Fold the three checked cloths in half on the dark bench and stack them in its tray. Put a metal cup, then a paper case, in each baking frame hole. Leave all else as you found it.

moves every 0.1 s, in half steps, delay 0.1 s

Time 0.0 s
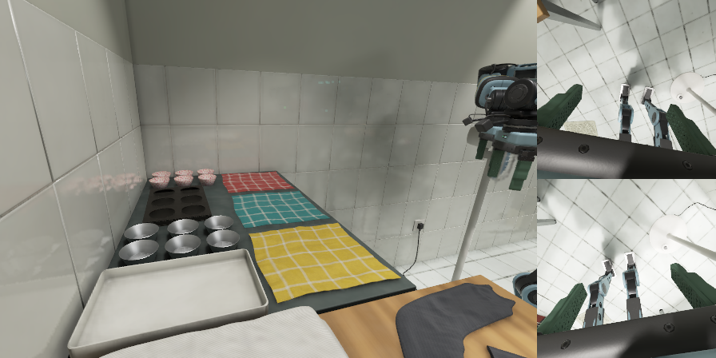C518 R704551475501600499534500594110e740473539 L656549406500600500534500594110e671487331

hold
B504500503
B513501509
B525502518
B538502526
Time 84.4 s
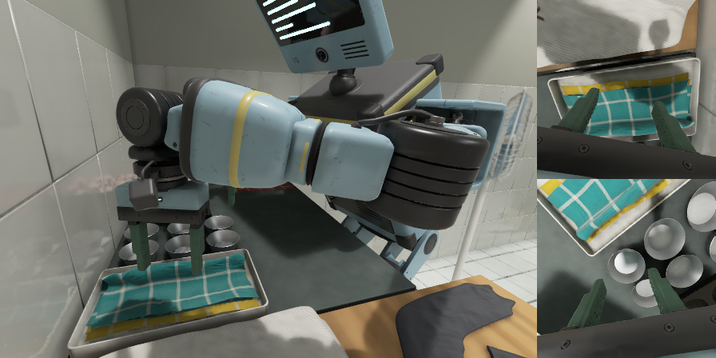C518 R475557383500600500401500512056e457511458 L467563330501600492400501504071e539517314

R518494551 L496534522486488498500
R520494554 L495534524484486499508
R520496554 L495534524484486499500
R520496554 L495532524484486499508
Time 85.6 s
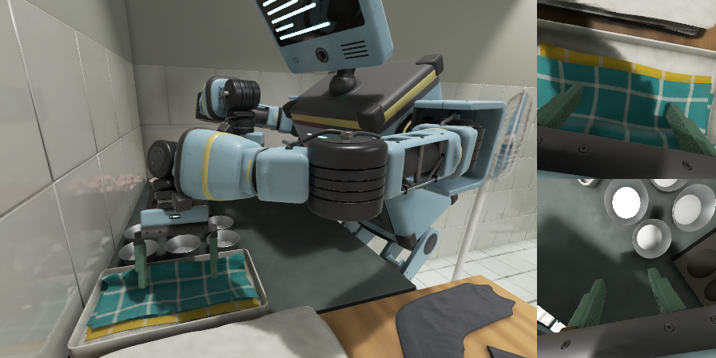C518 R486554411499600500401499512056e452510479 L464580344511592462403501475110e525523329

L497506512496496501500e487486517
L497504512e493490510
L497504512e490494512
L496506513
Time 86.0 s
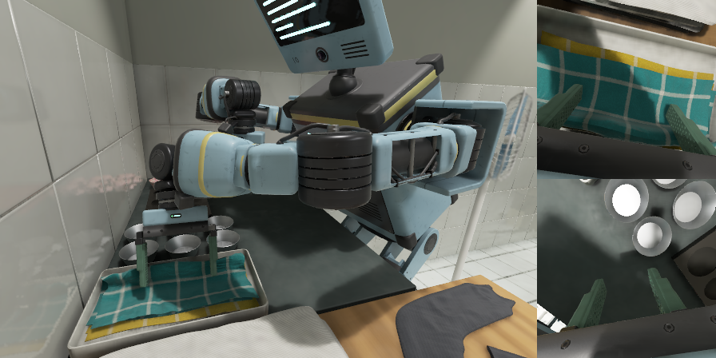C518 R486554411500600500401500512056e452510479 L463581346511591459404500473110e523521332

L495504515
L497506518
L495506517
L495506517
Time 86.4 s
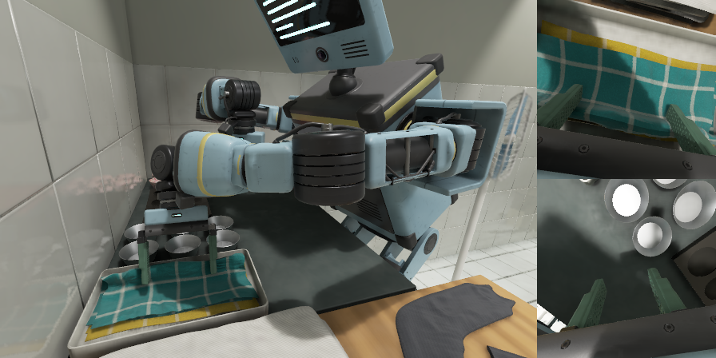C518 R486554411500600500401500512056e452510479 L462582350511591459404500473110e522522335

L495506517
L495504517
L494504519
L494504519
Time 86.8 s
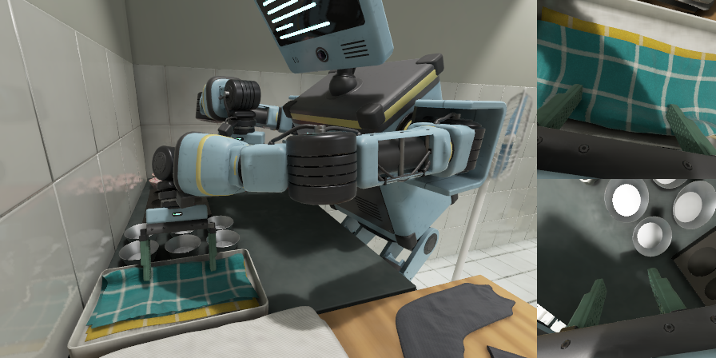C518 R486554411500600500401500512056e452509479 L461583354511591459404500473110e520522338

L495504517
L495504515
L495502515
L496500513
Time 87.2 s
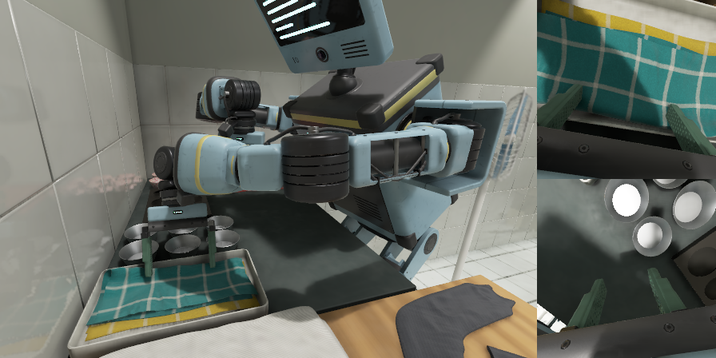C518 R486554411500600500401500512056e452509479 L460584357511591459404500473110e519523341

L498496508
L499488502
L500478500
L501472498
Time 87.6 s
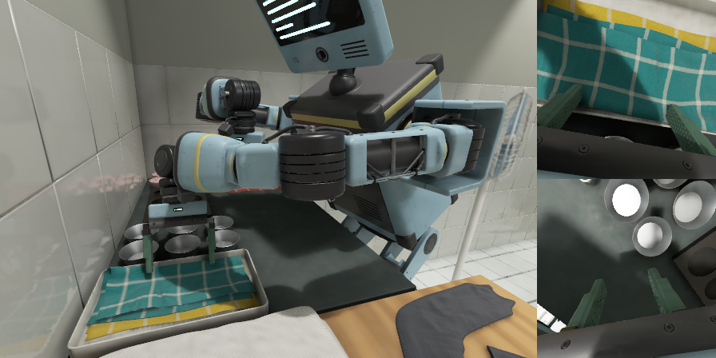C518 R486554411500600500401500512056e452509479 L460583359511591459404500473110e518522341

L504466495504504499500
L507462492509508498482
L508458488515512500500
L508454486519518499467
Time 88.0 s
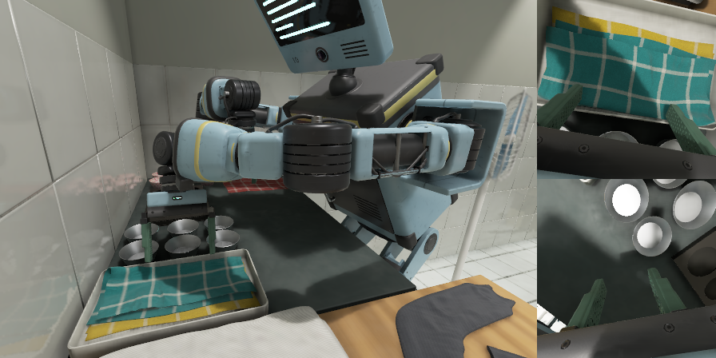C518 R486554411500600500401500512056e452509479 L460576358510592462403501475108e520519338

L509454482519518499500
L510454480519516499483
L512458481517516499500
L511464483515514500493
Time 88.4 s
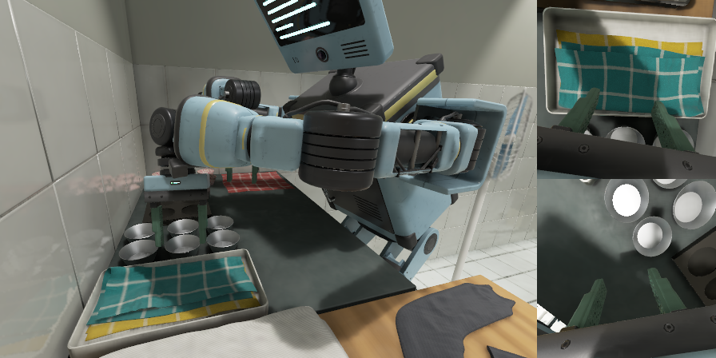C518 R486554411500600500401500512056e452510479 L463565354506597476401504490062e526513328

L508470486513510500500
L506478487509508498500
L504488493504504499500
hold
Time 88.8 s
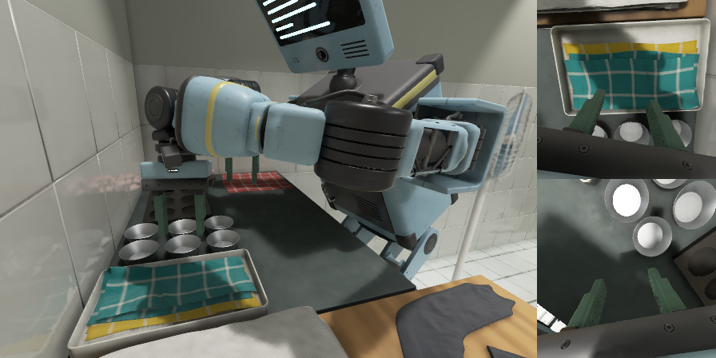C518 R486554411500600500401500512056e452510479 L464559351505598483400505498055e529512324

hold
hold
hold
R494502486 L501500488502502501500
R488504471 L503498474506504502500
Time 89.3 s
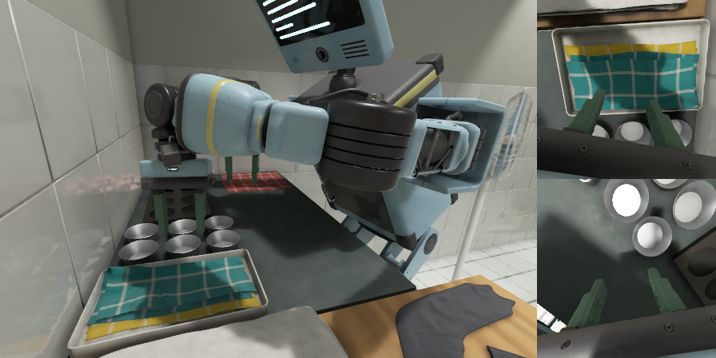C518 R486554411500600500401500512056e452510478 L465559351505599484400505498055e530512324

R481504457 L506498460508506502500
R478504446 L506498452510508501500
R474506434 L506498445512510501500
R471508427 L505498441512510503500
